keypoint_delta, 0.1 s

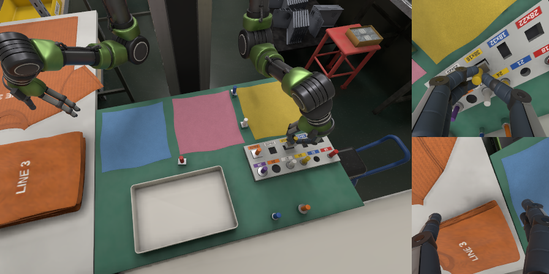R -503 559 395, 0 100 0, 99 0 -12, 126, tips 0 -75 146, 12 74 147, -12 74 147. L 311 624 313, -6 100 7, 89 8 -44, 2, tips 0 9 145, 12 -11 147, -12 -9 146. Base. Camera 707, 0 89 46, 100 0 0

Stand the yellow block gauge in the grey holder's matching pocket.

R500500500500500500500500500 L500506500496500502504501498t500488494i500514494m500509496 B500500500
